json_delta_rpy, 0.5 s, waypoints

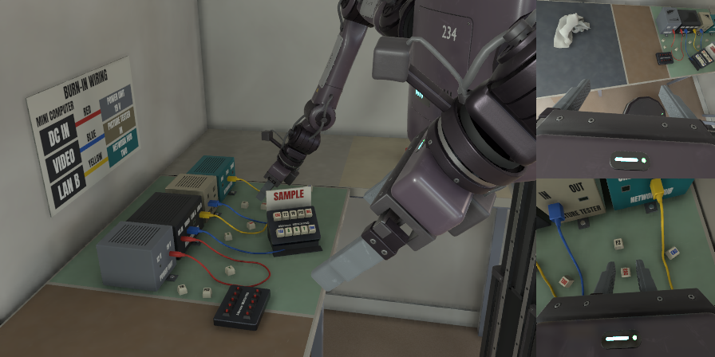R 296 -628 47, 49 -30 -82, -53 -85 0, 32. L 363 326 450, 44 -52 -73, -63 -76 16, 110. Base. Camera 506 729 687, -15 -90 -40, -98 18 -3

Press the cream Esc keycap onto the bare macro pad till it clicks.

{"right": {"position": {"x": -0.1, "y": 3.4, "z": -11.3}, "rotation": {"roll": 0.1, "pitch": 0.1, "yaw": 1.6}}, "left": {"position": {"x": -0.6, "y": 0.3, "z": 0.1}}, "base": {"forward": 0.1, "left": 0.1, "turn_left": 0.0}}
